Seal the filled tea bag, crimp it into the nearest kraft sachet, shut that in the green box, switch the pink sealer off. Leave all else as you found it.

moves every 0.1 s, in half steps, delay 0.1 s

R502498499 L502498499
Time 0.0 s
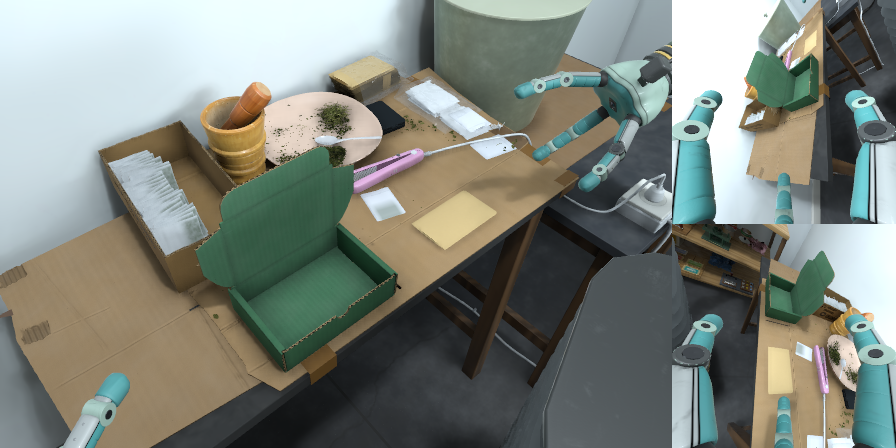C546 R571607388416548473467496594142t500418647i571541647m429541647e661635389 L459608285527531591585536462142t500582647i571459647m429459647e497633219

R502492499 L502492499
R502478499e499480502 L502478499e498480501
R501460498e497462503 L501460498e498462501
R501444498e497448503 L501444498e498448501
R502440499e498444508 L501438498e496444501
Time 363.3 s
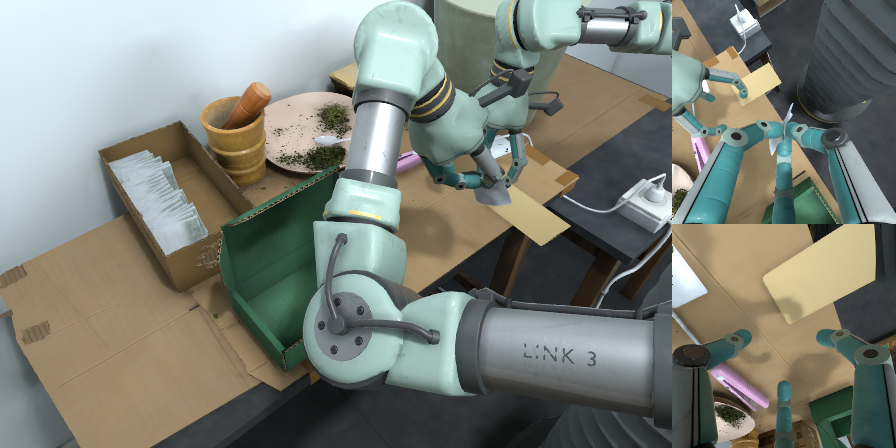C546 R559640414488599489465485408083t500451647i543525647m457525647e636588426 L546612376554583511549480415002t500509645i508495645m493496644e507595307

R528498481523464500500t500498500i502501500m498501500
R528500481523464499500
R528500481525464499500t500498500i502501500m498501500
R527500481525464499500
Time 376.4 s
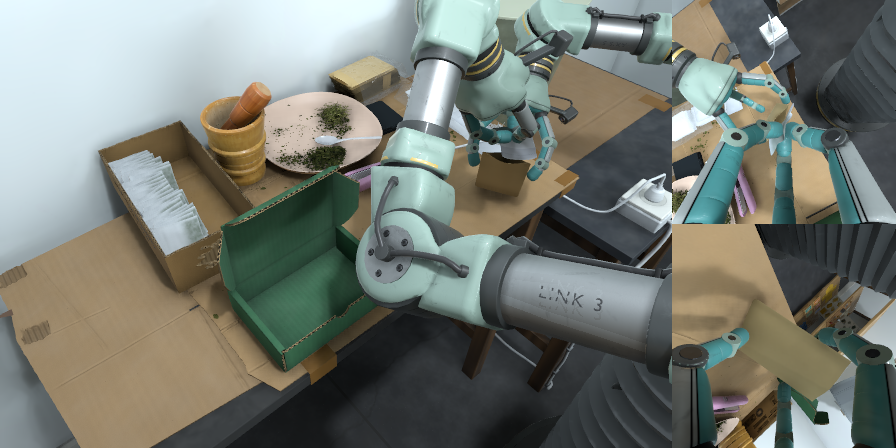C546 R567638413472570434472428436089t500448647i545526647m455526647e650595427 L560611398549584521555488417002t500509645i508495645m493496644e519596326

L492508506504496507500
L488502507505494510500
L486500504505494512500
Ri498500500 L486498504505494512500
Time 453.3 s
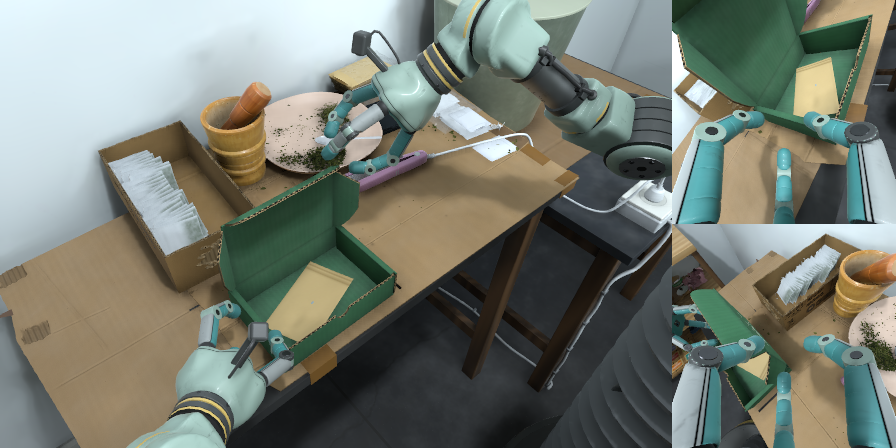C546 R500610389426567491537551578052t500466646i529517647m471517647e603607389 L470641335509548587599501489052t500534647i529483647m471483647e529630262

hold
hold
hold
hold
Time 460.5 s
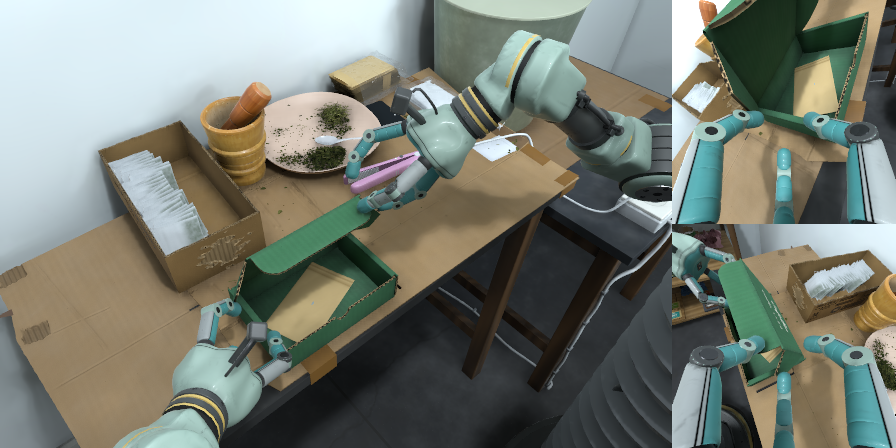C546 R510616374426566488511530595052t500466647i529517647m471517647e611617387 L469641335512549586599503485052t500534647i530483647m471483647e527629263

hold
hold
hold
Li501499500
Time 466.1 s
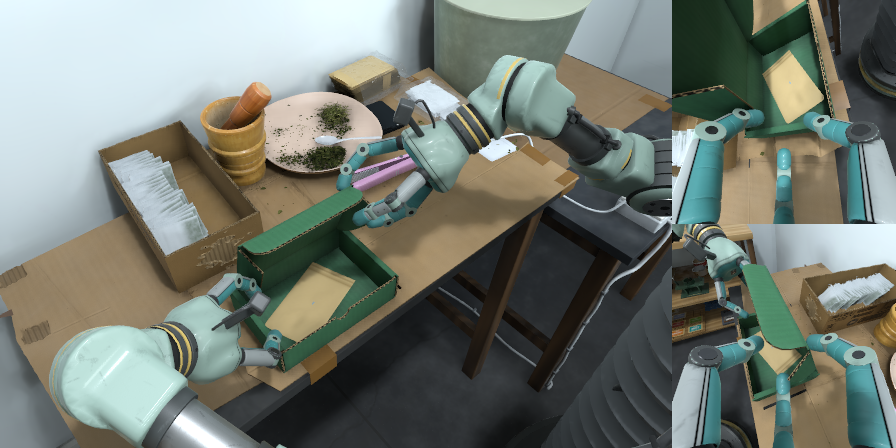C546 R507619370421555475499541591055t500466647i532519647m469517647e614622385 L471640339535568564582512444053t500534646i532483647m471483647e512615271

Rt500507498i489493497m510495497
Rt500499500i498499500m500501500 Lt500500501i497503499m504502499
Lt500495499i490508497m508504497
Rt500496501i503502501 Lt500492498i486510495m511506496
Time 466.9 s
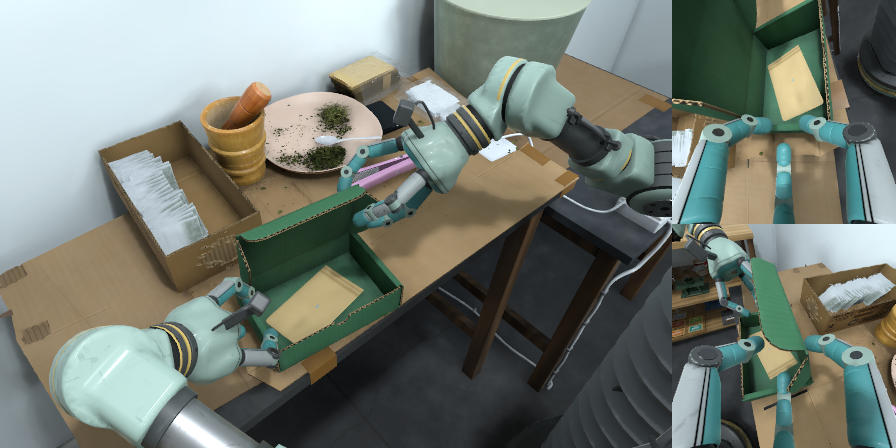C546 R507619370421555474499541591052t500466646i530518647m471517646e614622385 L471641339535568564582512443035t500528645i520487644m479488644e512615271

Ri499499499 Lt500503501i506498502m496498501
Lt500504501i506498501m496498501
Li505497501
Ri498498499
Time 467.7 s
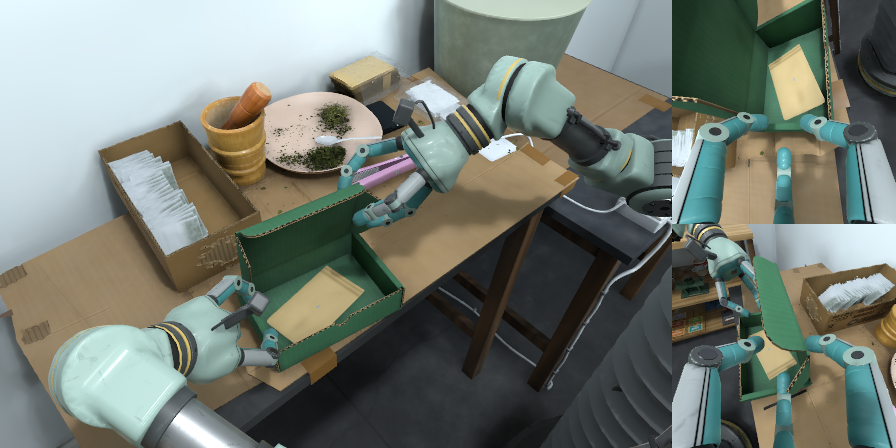C546 R507619370421555475499541591052t500466646i530518646m471517646e614622385 L471641339534568564581512443044t500529645i525485645m472484646e512615271

Ri498497500
hold
hold
hold
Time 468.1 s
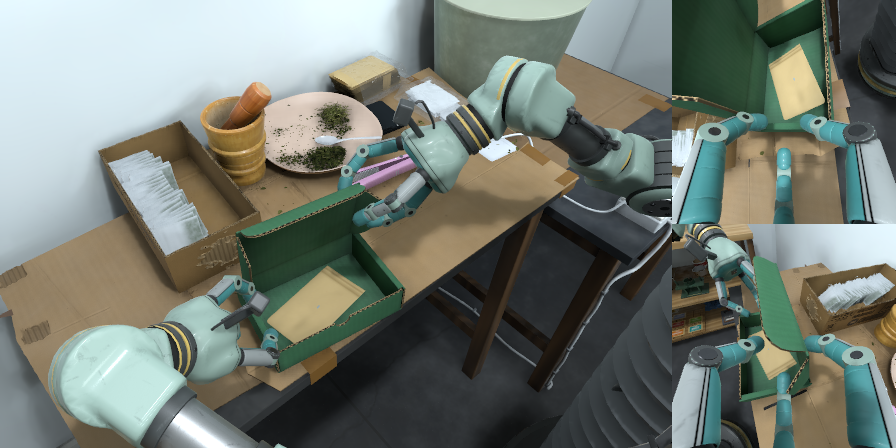C546 R507619370421555475499541591052t500466646i530517647m471517646e615622385 L471641339535568564581512443045t500529645i525485646m472484646e512615271

hold
hold
hold
hold
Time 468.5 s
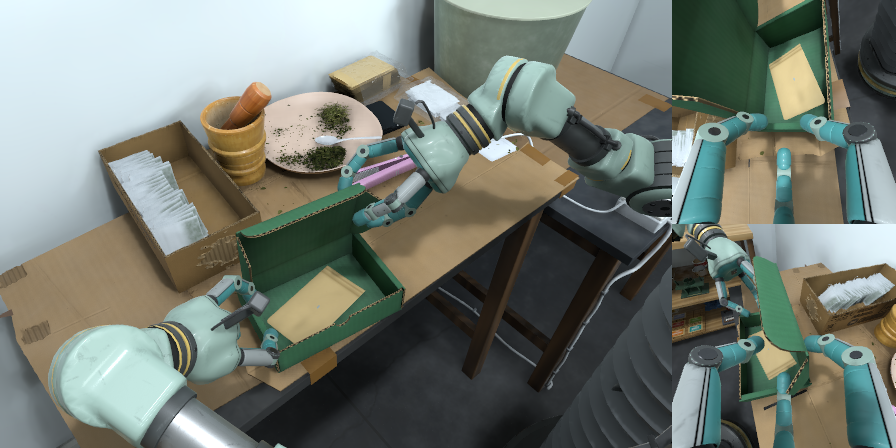C546 R507619370421555475499541591052t500466646i529517647m471517646e615622385 L471641339534568564581512443045t500529645i526485646m472484646e512615271

hold
Re503488520
R501498498m499500501e504480535
R504498499498502499500e508480538 L505508497499500502500
R513496504496508499500e511498518 L504510495502494499500
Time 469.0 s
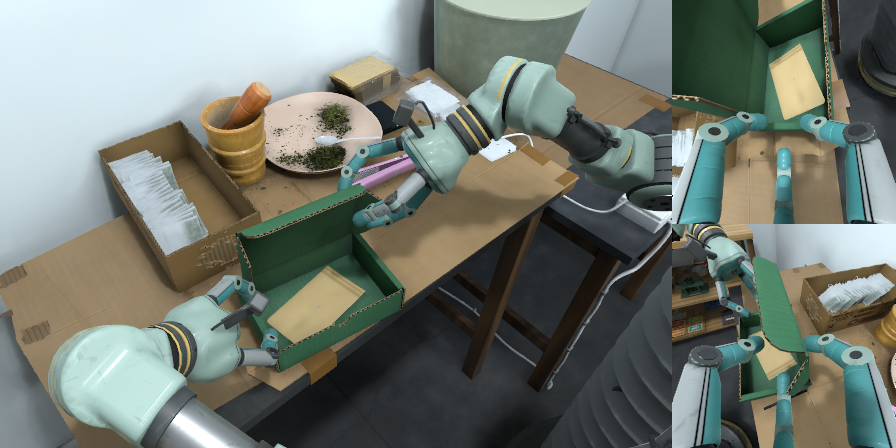C546 R507619370421555475500541591052t500466646i529517647m471517647e615620388 L471640339534568564581512443045t500529645i526485646m472484646e512614271

R526494512494516498500e515516498 L504510493506486495500
R538494520490526499500m501500499e524528488 L503512488509476492500
R547494524486532498500e529532486 L504512487511470491500
R553500520486536498500i499500499 L504514487514468489500
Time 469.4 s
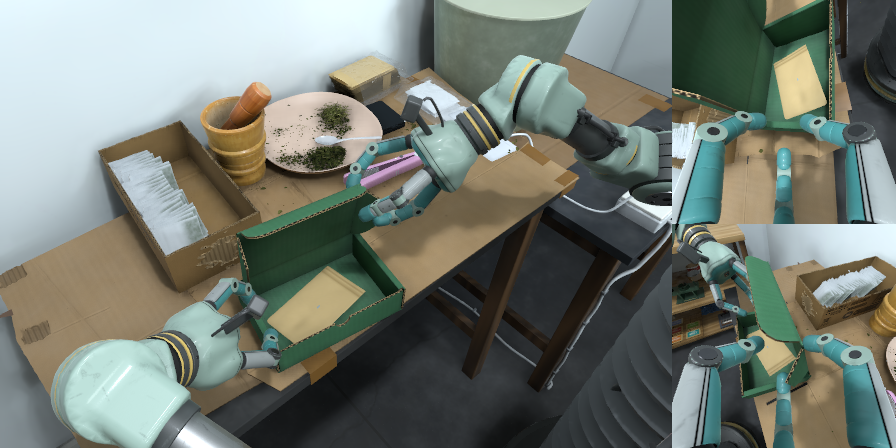C546 R510619372419555480508544589051t500466646i529516647m470517647e618622389 L470641338532565569586511450046t500529645i527484646m472484646e514617269

R552508501490534497500i500501500e527544458 L504514487514466489500t500505502i501499501m499499501
R543526467496526499500i501502500e522556419 L505514485514466489500t500507502i502499501
R536542435502518501500e525554424 L503514484512466489500t500508502i501499500
R534556414506514500500e533540451 L503514484512468489500t500509502
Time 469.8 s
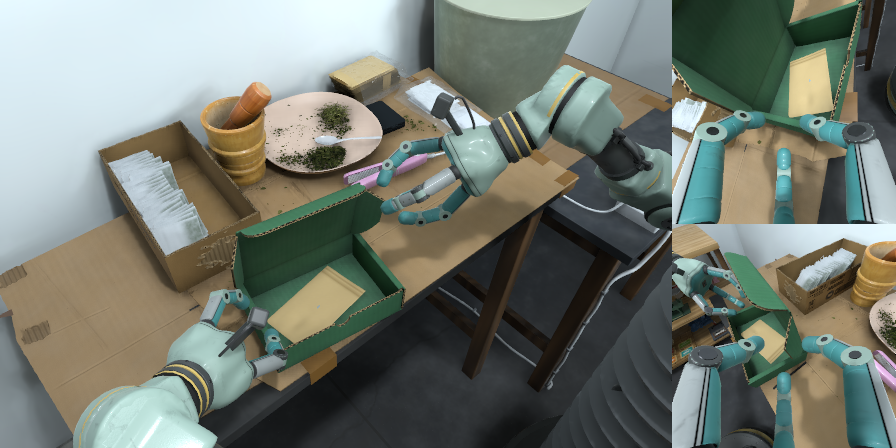C546 R519621372417555493526550583051t500466646i528516646m471517646e624630382 L470641337521556580595508470048t500529645i529483647m471483647e522624264

R529560408506512500500e532524484 L504512487509472490500
R514558417504510499500e518514489 L505508491506480493500t500509502
R493554431504506501500e500506485 L506502493
R471544450e484498485 Lt500509502
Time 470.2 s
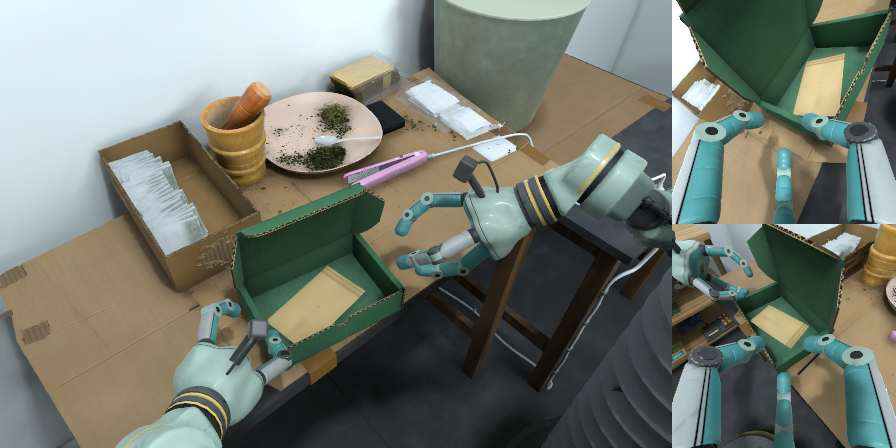C546 R524632357417555501533547582051t500466646i529517646m471517646e629636375 L469641335510549587599502488051t500532646i529483646m471483647e528630262

R463534468e476492489
R467518490 Lt500505502
R479508508 Lt500500501
R486500519 Lt500497500
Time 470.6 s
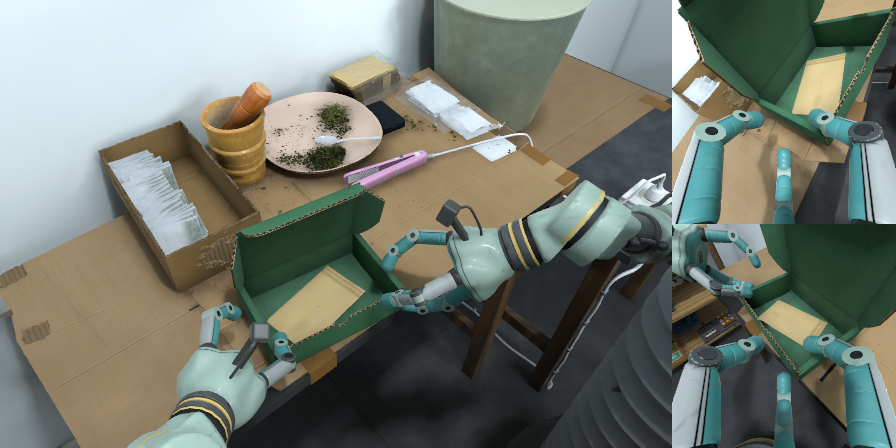C546 R518639350417555503534546582051t500466646i529517646m471517646e626636372 L470642334509549587599502489056t500541648i529483646m471483647e529631262

R491496524e494496500 Lt500494498
R491496524e495498494
R491498524e495498494 Lt500496499
R491498522 Lt500497499
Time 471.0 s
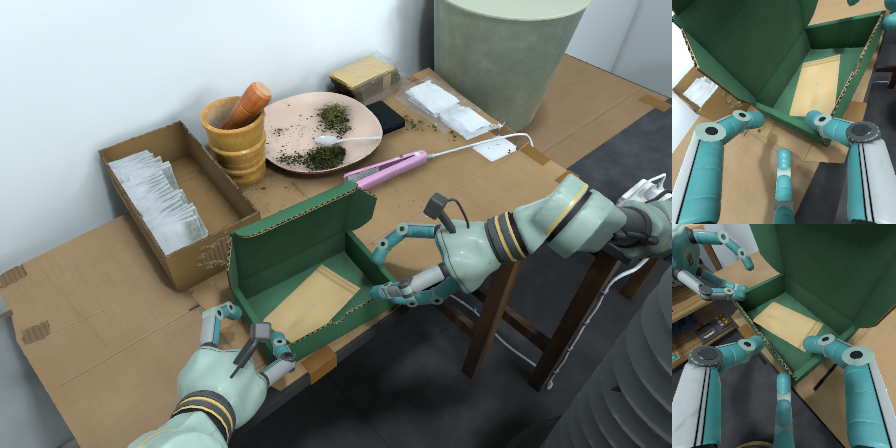C546 R515639354417555503533546582052t500466646i529517646m471517646e625635373 L470642335508549587599502489053t500536647i529483646m471483647e530631262

R497496518
R508492515
R520486510 Lt500499500
R531480515500498500500e515508505
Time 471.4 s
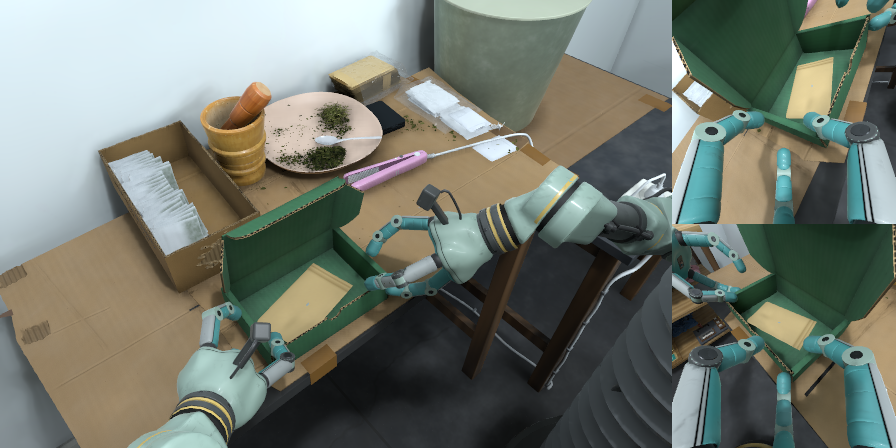C546 R514639358417555503533546582052t500466646i529517646m471517646e625634374 L470642334508549587599502489052t500533646i529483646m471483647e530630262

R540472526500496500500e521510508
R547462547500492500500e525508514 Lt500501500
R543452565498490499500e519500520
R530446582495486496500e504482543
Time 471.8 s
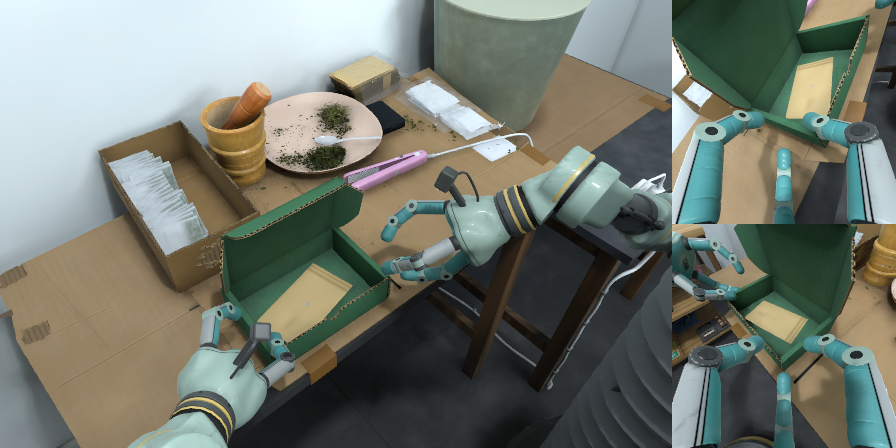C546 R520635362417555501531546583052t500466646i529517646m471517646e629636375 L470642334509549587599502489052t500533646i529483646m471483647e530631262

R506446587492484491500
R470454589486484485500
R442462585482486482500
R426466582478486481500
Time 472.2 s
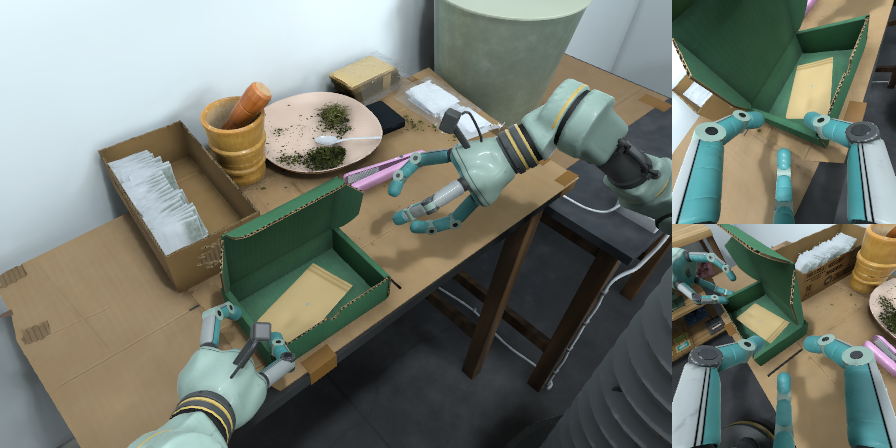C546 R522626377420559491526549583052t500466646i529517646m471517646e627630386 L470642334508549587599502489052t500534646i529483646m471483647e530630262

R425468578478486481500
R431470571480488482500
R443474558484490485500
R462480543488494490500e451420519
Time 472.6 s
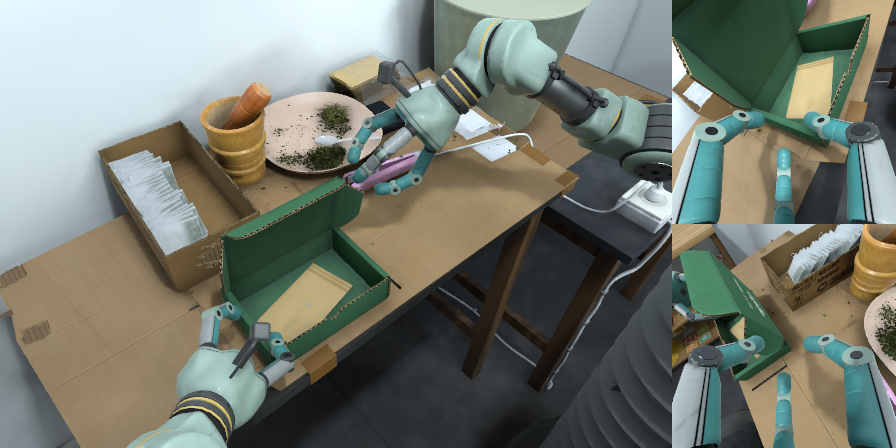C546 R508621392429566476526557578052t500466646i529517646m471517646e613612396 L470642335508549587599502489052t500534646i529483646m471483647e530630262

R478486527493496494500
hold
hold
hold
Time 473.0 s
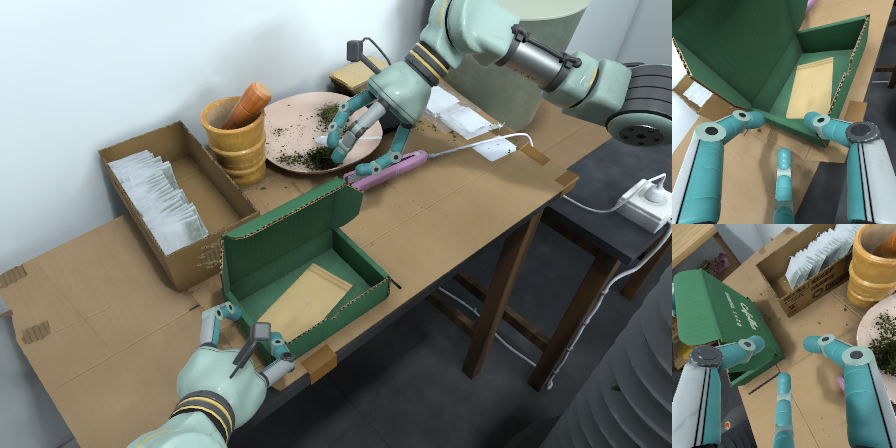C546 R502619397433568469526560576052t500466646i529517646m471517646e606600398 L470642334508549587599502489052t500534646i529483646m471483647e530630262

R499498489502502501500 L502490501
R494498479502504501500 L502482501502500501500t500498500i498501500m502501499
R488498463504506501500 L498480501507500506500t500497499i495503499m506504498
R484498454506508502500 L493484502509502513500t500498500i498502500m503502500
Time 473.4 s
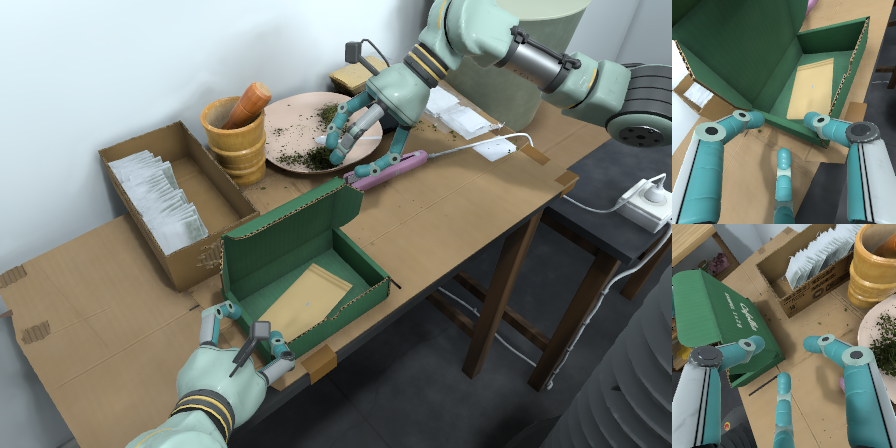C546 R502619396433568470527559576052t500466646i529517646m471517646e606601398 L470641335508549587599502489051t500534646i529483646m471483647e529630262

R483500453 L489490503514502517500t500497500i496503499m504502499
R483502459504504499500 L486492504513502519500t500489497i487508495m513507495
R484502468 L491500503511502514500t500499500i498501500m502501500
R486502475500502500500 L495506503t500493498i491505497m508505497
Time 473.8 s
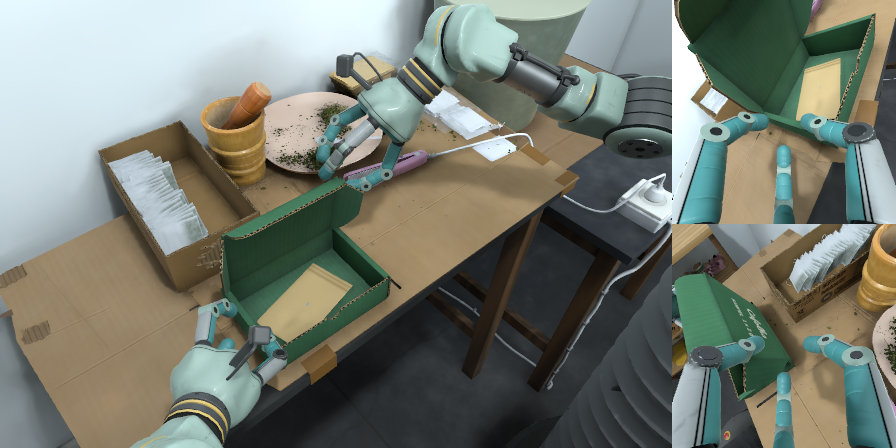C546 R498619388432569475529557577052t500466646i529517646m471517646e604602393 L467639335505543590599512489036t500528645i522488645m478487645e530631264

R494498486 L500512500503500503500t500504502i506496503m493496503
L502514501
R503496497 L504516499e504506516
R502498499 L504520499t500505502
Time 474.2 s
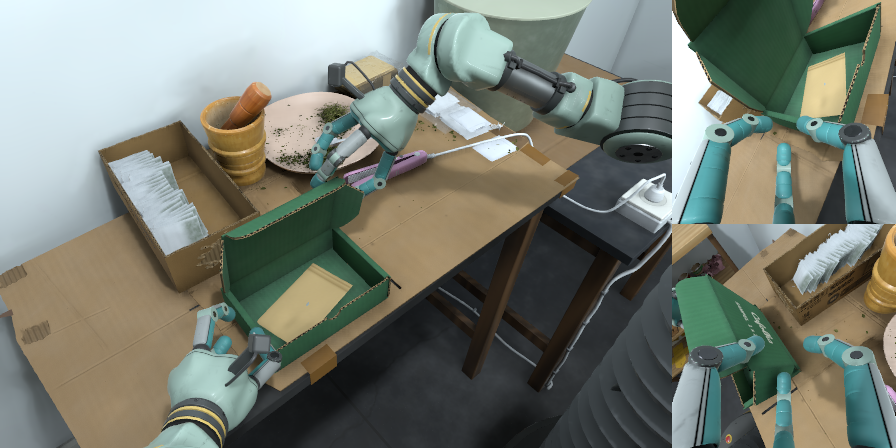C546 R496620385432569476530557577052t500466646i529517646m471517646e602602391 L466640335504540591598515489035t500525645i522487646m478487646e531632265

L504522501t500506502
Lt500508503
hold
Lt500509503
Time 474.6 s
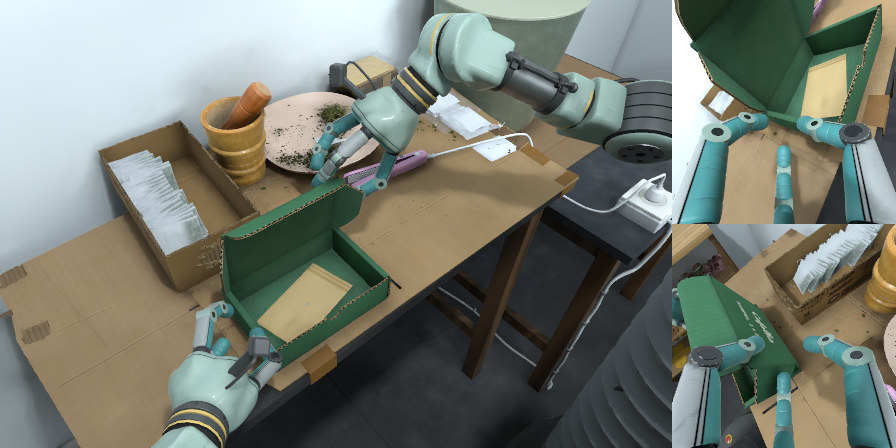C546 R496620385432569476530557577052t500466646i529517646m471517646e602602391 L466640335504539592598515489040t500525645i525486647m475485646e531632266

Lt500509503
Lt500510503
Lt500510504
R501498502 Lt500510504
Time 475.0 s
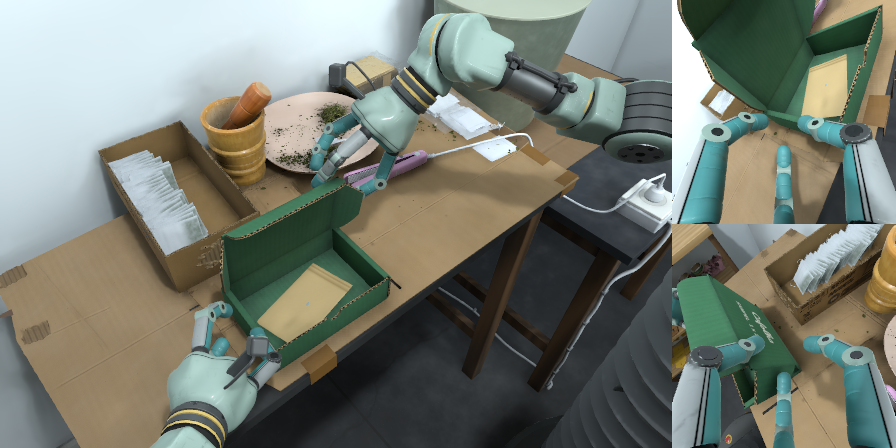C546 R496620385432569476530557577052t500466646i529517646m471517646e602602391 L466640335504539592598514489041t500527645i525486647m475485646e530632266

Lt500511504
hold
Lt500511503
Lt500512503
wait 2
R508500494502502499500 Lt500513503
R514500487506502500500
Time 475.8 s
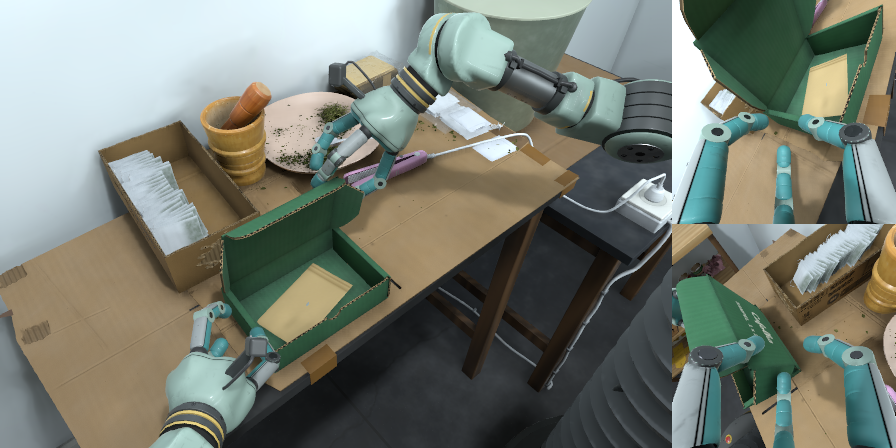C546 R496620385432569476530557577052t500466646i529517646m471517646e602602391 L466640335504539592598514489041t500527646i525486647m475485646e530632266

R521502479509504498500 Lt500513503
R524504476509504498500 Lt500514503
R525506472507504498500
R524508474504504499500
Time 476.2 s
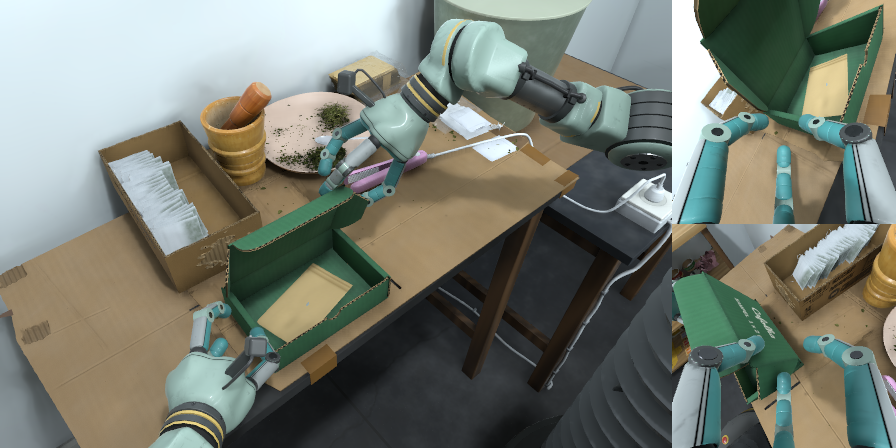C546 R499621382432571481532553579052t500466646i529517646m471517646e604605391 L466640335504539592598514489041t500528646i525486647m475485646e530632266

R522512473502504499500 Lt500514503
R522512473501504498500
R519512477t500500501
R516510480498502499500m499499501
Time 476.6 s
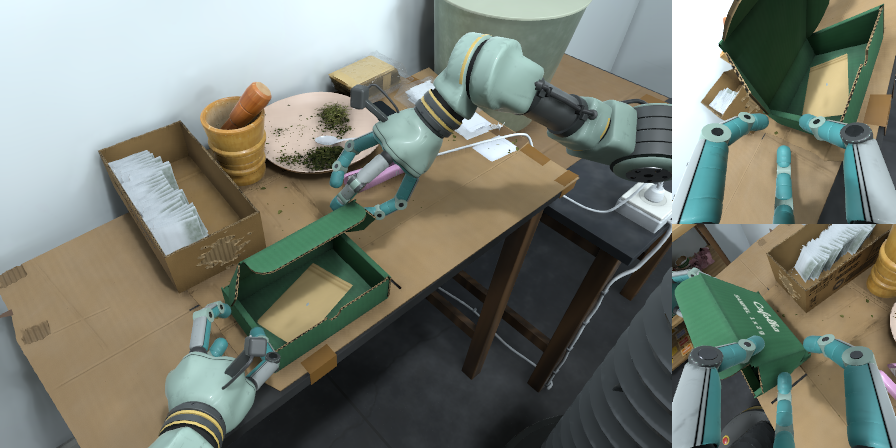C546 R503623377432572484535551579051t500466646i529517646m472517646e606610390 L466640335504539592598514489042t500528646i525486647m475485646e530632266

R510508486
R505506491m498499501
R502504494 Lt500513503
hold
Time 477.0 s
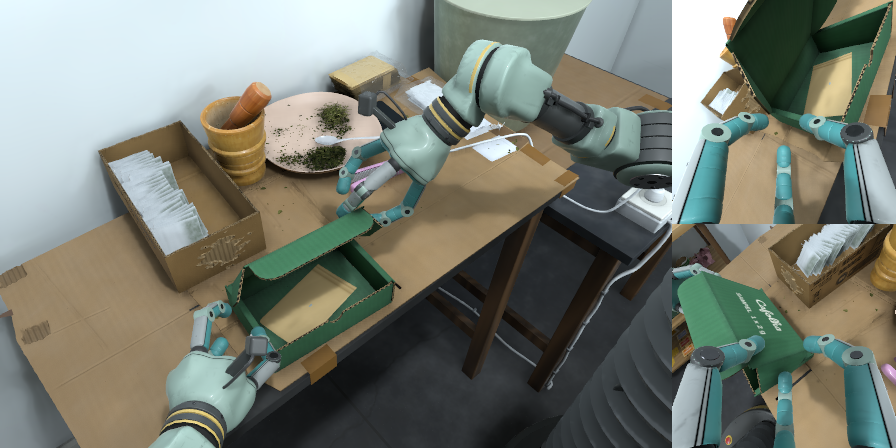C546 R505624376432571484536552578051t500466647i529517646m472518647e608612389 L466640336504539592598515489042t500529646i525486647m475485646e530632266

Rm497498501
Rm496498500
L508524500493502502500t500514502i502499500m498499500
R501500498499502498500t500499499 L505526504489506501500
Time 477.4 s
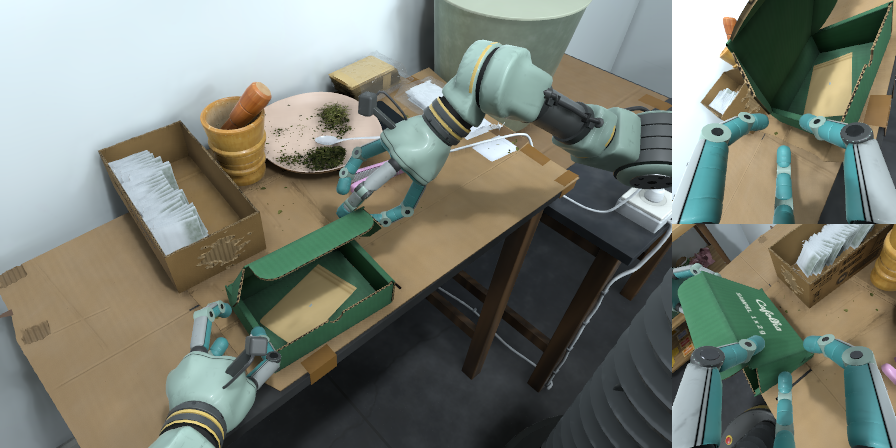C546 R505624375432571484536552578051t500467647i529517646m472518646e608612389 L466640336504539592598514489042t500529646i525486647m475485646e530632266

R502498499495506496500m496498500 L503530505484512499500t500517502i504498500m497498500
R502494501493508496500m496498501 L502536507482516499500t500517503
R502492501492510498500m496498501 L503540505480516498500t500519503i504498500m496498500
R501490502492510498500 L503544505480516498500
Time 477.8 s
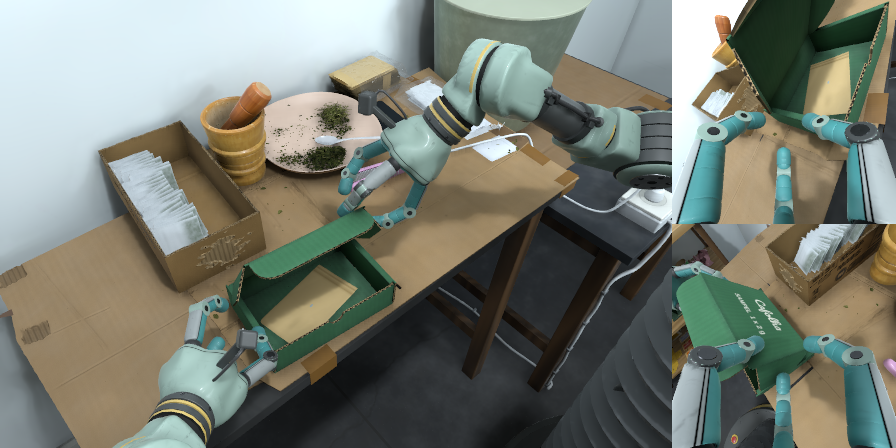C546 R505624375433572484540553575053t500466646i529517646m469516647e607612388 L465640336511542590598511483049t500532645i528484647m472483647e526628267

R501492502492510498500m499499500 L503548505477518500500t500518503
R499496502492506506500 L507548506477524506500
R498502501491502516500t500500501m501499500 L510546509476528512500
R498508501491500522500 L512546510476532518500t500515503
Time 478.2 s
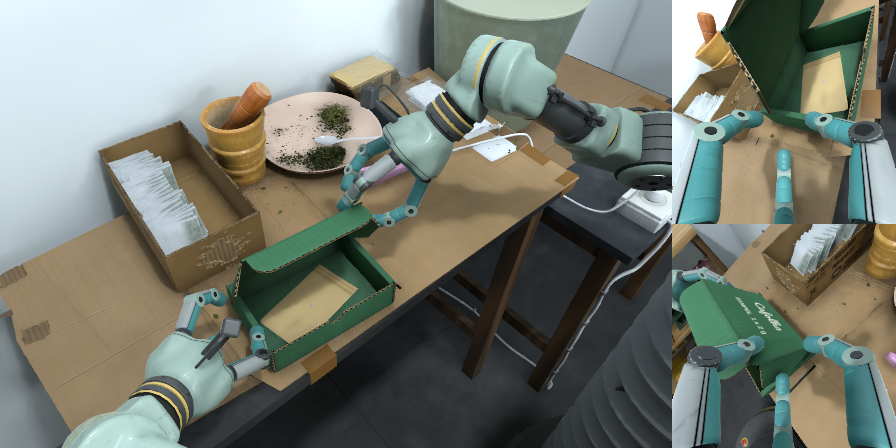C546 R506622376431571484543557570053t500466646i529517646m468516647e607612388 L464640338521548585596507472055t500535645i531482647m469482647e519622269

R498508499491500524500m501500500 L512546510476534518500
R497508497491500522500m501500500 L514546508474536517500t500514503
R495508496491500522500m501500500 L514548508471536514500
R494508498494500521500m502500500 L514550508469536514500t500510503i499501500m501501500
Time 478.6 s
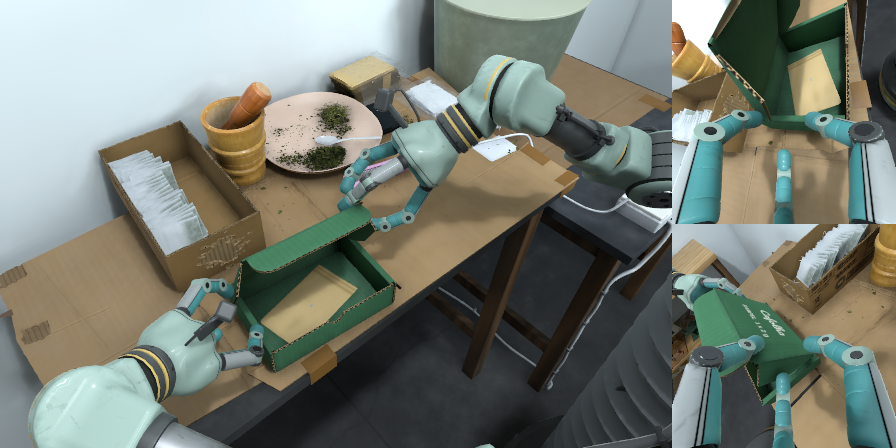C546 R505623376422559480534567566053t500466647i529517646m469517647e613619386 L464640340534558574588508454055t500535645i530482647m469482647e511613274

R494508498494500521500 L514550508469536514500t500501501i495504498m506503498
Rt500501500 L514550502475526514500t500496500i491506497m510506497
Lt500496501
Rt500501499 Li497503499m504502499
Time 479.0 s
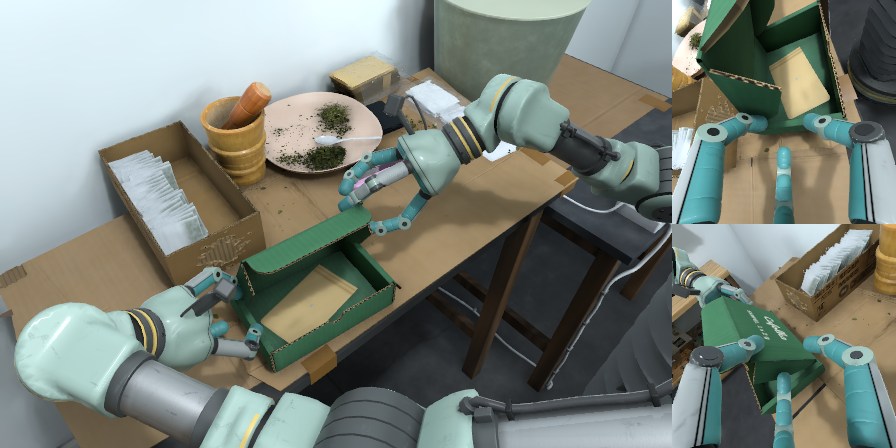C546 R505624375416549479526572564052t500466647i529517646m471517647e617624384 L466641341544568559579502439042t500532643i523485644m476486645e505603283

Lt500499502i503500501m499499500
Lt500501503i505499502m496498502
Lt500502503i506498502m495497502
Rt500501500 L506548495498504508500i507498502m496498501
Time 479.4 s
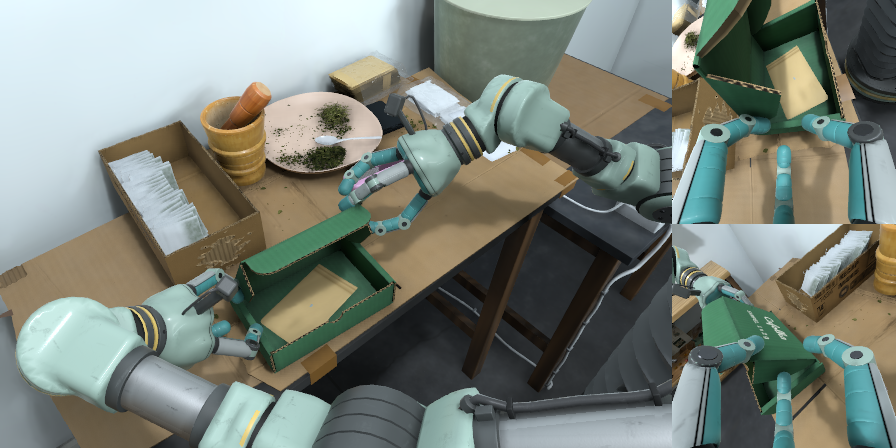C546 R505624375416549479526572564052t500466646i529517646m471517647e617624384 L466641341544569558579502438041t500531643i521486644m476486645e505603283

Lt500503503i507498502m497498501
Rm500499499 Lm497499500
Lt500503503i506498502
Lm498499500
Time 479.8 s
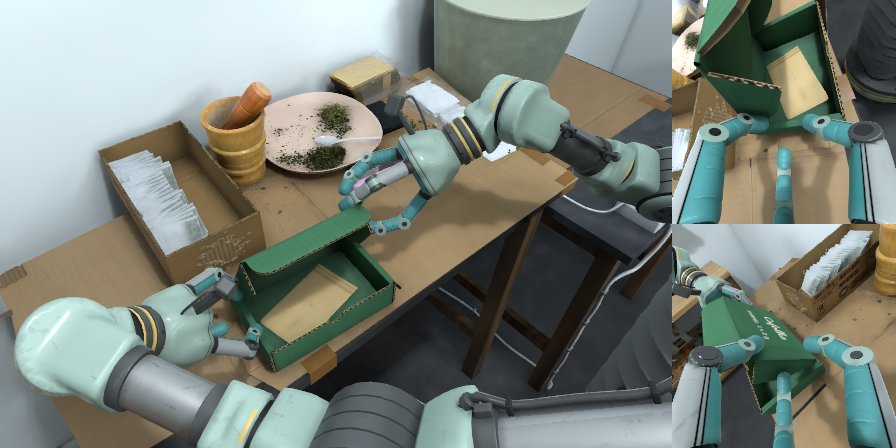C546 R505624375416549479526572564052t500466647i529517646m471517646e617624384 L466641341544569558579501438046t500532643i524485645m472484646e505602284

Rm500499500 Lt500503503
hold
hold
R497502497502498501500 L506542493498502508500t500501503i502500501m503502500
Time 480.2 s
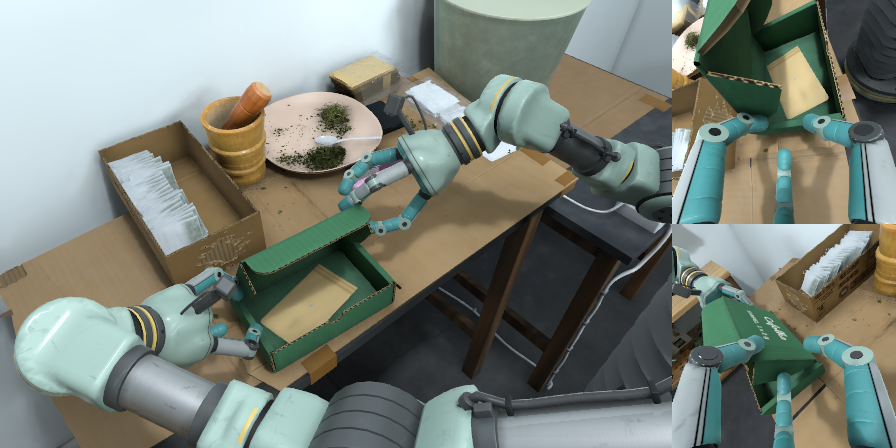C546 R505624375416549479526572564052t500466647i529517646m471517646e617624384 L466641341544569558579501438047t500532643i524485645m470483646e505602284

Rt500502500 L506538493498502506500t500497502i496503499m509505498
R497504495501498502500m500498501 L506534493497500503500t500492500i489507496m515509495
R499504496501498502500 L506530495498500501500t500487498i484511493m519511492
L506526495499500502500i489508495m513507495
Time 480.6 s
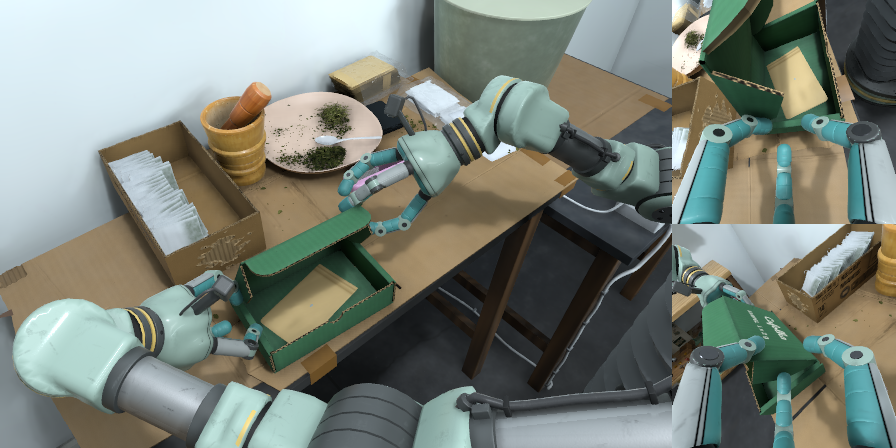C546 R505624375415549478525572565051t500467647i529517646m471517646e617624384 L466641341545568557579499439032t500530644i517489643m482490643e505602283

R499502496504498501500 L505522497499500502500t500491499i498502500m503502500
R500504494507494504500 L502522499494500498500t500493500i506497504m495497504
R503508490510490507500t500500499 L504524499489500495500t500495500i508496504m492495504
R505512489512488510500m499499500 L504524499485502494500t500497501i509496504m492495503
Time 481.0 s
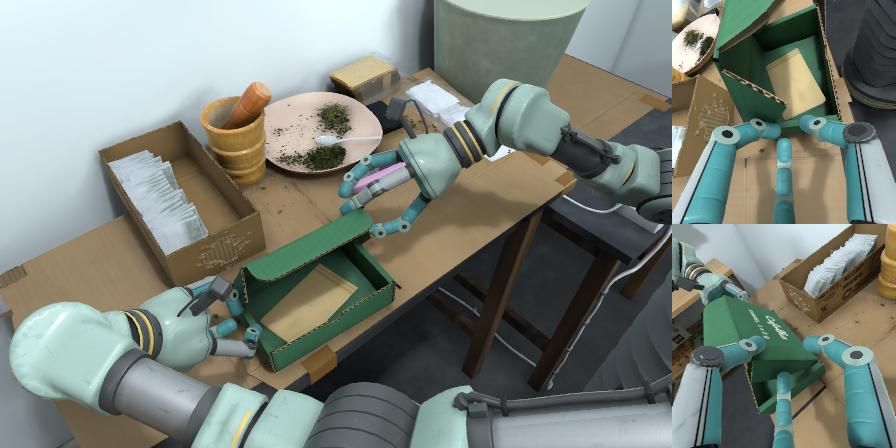C546 R505625374415548477522571567051t500467647i529517646m471517647e618625384 L466641341547568557580495440022t500528644i512493641m487493642e504602283

R506512487512488510500t500499500 L506524500485504494500t500499501i511494504m491495503
R505512485512486508500 L505524497488502492500t500502502i513492505m491495503
R503514484513486506500t500499501m501500500 L505524497490500493500i514492505
R503518484515484506500t500499501m502501500 L505524497492500493500i516491505
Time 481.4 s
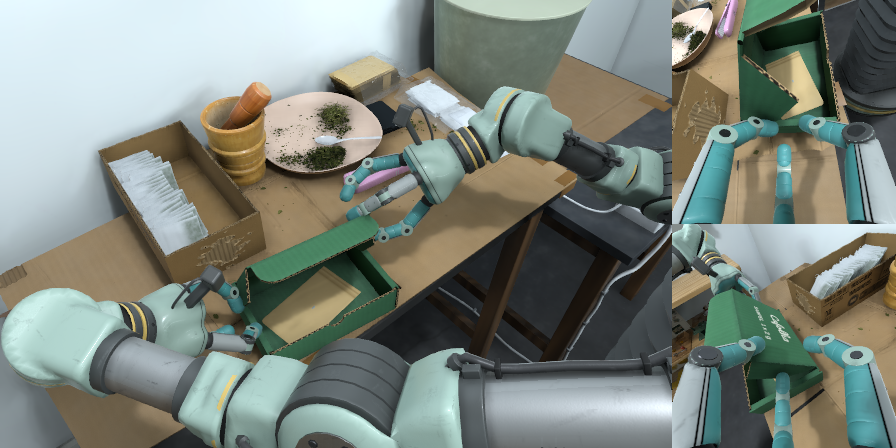C546 R506626373414544474513567573052t500467646i529517646m469516647e621626385 L466642341552568551578485440032t500528645i514492642m476487646e502595289

R503522484515486505500 L505524497491500495500t500504503i517489506
R500522485514490502500t500499501 Li519488506
Rm503501500 Lt500506503i520487505
Lt500506503i516492503
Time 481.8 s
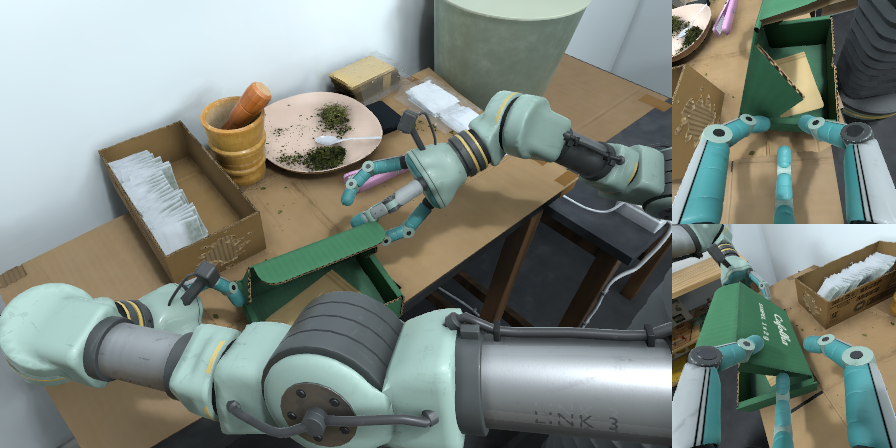C546 R507627372415543471505563577053t500465647i529517646m468516647e622626387 L466642341555568549578479441041t500528645i523484646m474485646e500587294

R498514491504498499500m504501499 Li512496502
Rt500501500m505502499 Lt500504502i504501500m501500500
Lt500498500i492508497m505503498
Lt500494498i485512495m510506496
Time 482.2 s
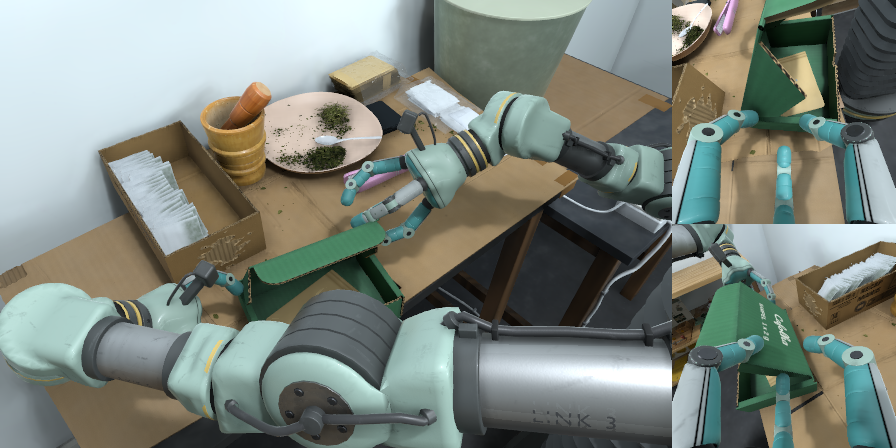C546 R507627372415543470505564577053t500465647i529517646m469517646e622626387 L466642341555567549578479441049t500528646i533478648m475485646e500587294

R498514491m506501500 Lt500490497i481513494m513508495
Rt500502501 Li488509496m509505497
Rm506501500 Lt500503502i506498503m491494504
Rt500502500m507500499 Lt500504503
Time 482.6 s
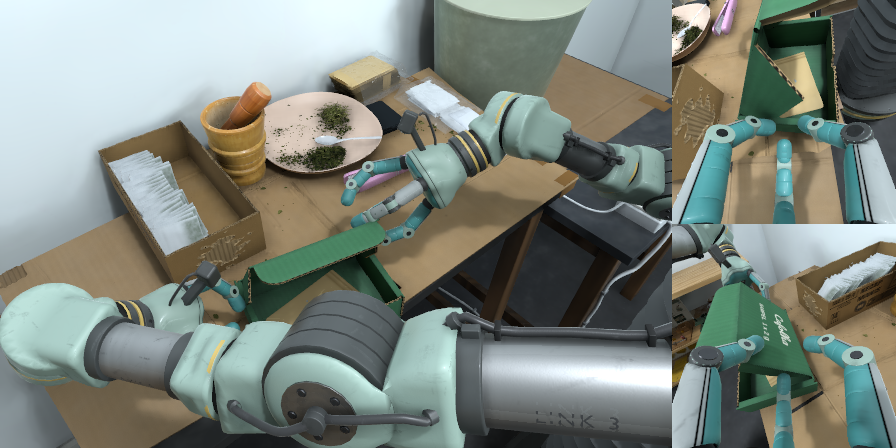C546 R507626372414543470505564577053t500466647i529517646m469518647e622626387 L466642341555568549578479441024t500526645i516490642m486492642e500587294

Rm507500499 Lt500505503
Lt500505503i506497502
Lt500505503i506498502
Rm508499499 Lt500506503i506498502m499500500
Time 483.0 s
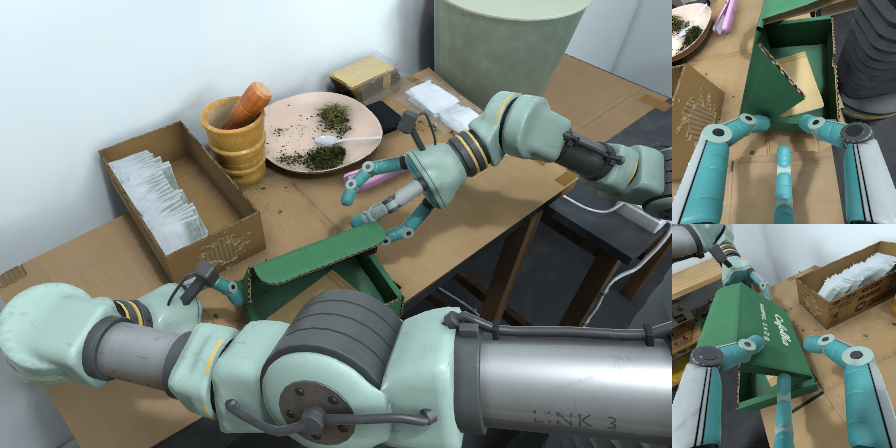C546 R507626372415543470505564577053t500466647i529517646m469518647e622626387 L466642341555568549578479441040t500528646i523486646m475485647e500586294

Li507499501
Li507499501
Lt500507503i507499501
Rm509499499 L507522496501502504500
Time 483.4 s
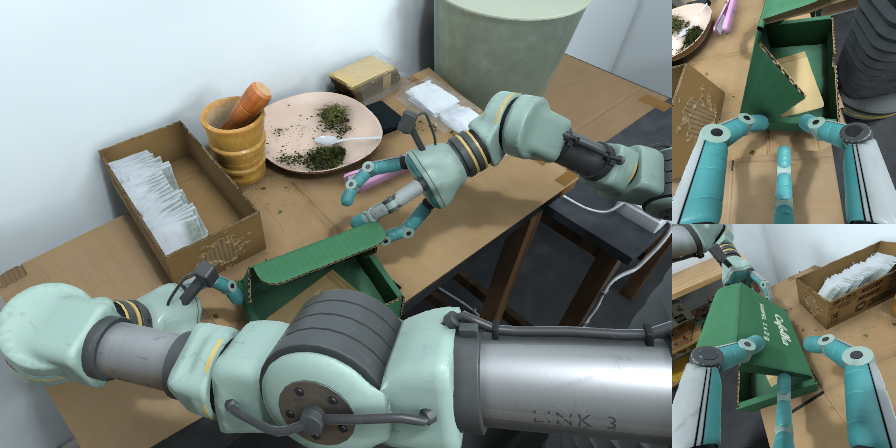C546 R507626372415543470505564577053t500466647i529517646m469518647e622626387 L466642341555568549578479441042t500528646i524484646m474485647e500586294

R497510495502498499500 L507520496505502506500i506500501
R497508497501498498500 L508520494510502507500i504501501m501500499
R496504501499500498500 L510520495512502508500i503502501m501500500
R495500503499500498500t500502499m509498498 L510520495512502508500t500500501i499502499m502501499
